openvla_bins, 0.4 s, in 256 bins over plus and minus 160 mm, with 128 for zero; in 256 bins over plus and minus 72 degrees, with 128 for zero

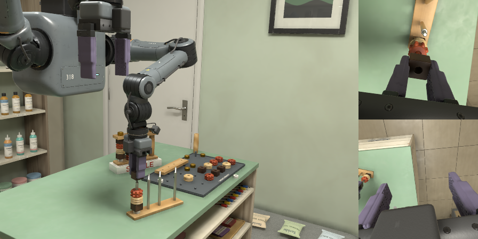R -141 -94 669, -4 98 20, -43 17 -89, 94. L -139 175 1142, -4 98 21, 66 18 -73, 30. Base. Camera 563, 4 -98 -20

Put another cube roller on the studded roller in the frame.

128 128 128 128 128 128 255 128 149 133 128 128 128 3 128 128 128
